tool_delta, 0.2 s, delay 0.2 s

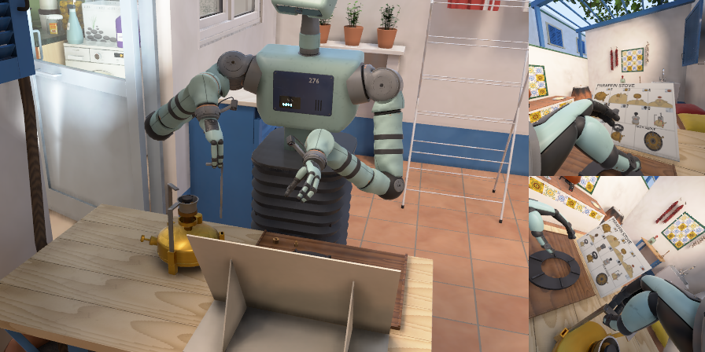R -107 526 1307, 5 100 1, 19 0 -98, 8, tips 13 27 104, 17 48 105, 3 48 105. L 94 589 1256, -60 64 -48, -41 27 87, 61, tips 12 -2 105, 18 -76 106, 3 -76 106. Base. Camera 805, 1 39 92, 100 -3 0

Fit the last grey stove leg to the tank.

R500501499500501499492t501509497i500494498m500497499 L484497503477483516501t500500500i500500500m500500500 B500500500
